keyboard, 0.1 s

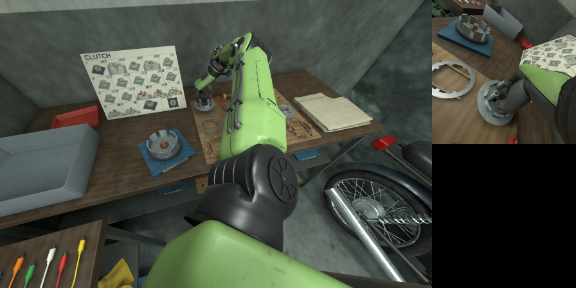R -63 457 643, 0 100 0, -96 0 -27, 13, tips 19 27 124, 15 65 125, 6 44 63, -10 42 56. Base. Head -66 52. Camera 528, 0 79 61, 100 0 0

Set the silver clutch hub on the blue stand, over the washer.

> r10 x13 thumb 0 2 -1 index 0 -2 -1 ring 0 1 0
